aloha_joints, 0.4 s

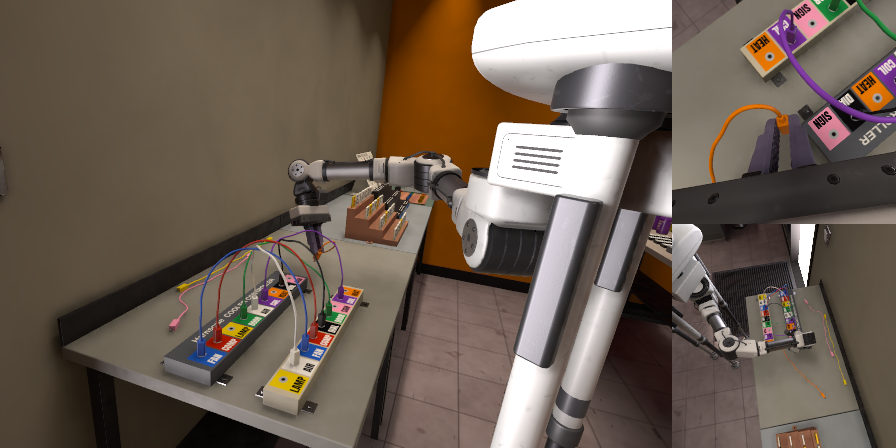R joints 42 100 -100 78 121 -104 -150, 735 -29 110, -48 6 -88, -6 99 10, 12. Torso joints 661. Base. Camera 21 561 449, 71 -65 -27, -66 -75 8
[0.741, 1.740, -1.744, 1.366, 2.105, -1.817, -2.610, 0.11, 0.661, 0.000, 0.000, 0.000]

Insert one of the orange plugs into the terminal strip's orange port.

[0.685, 1.714, -1.885, 1.314, 2.253, -1.974, -2.560, 0.09, 0.662, 0.000, 0.000, 0.000]
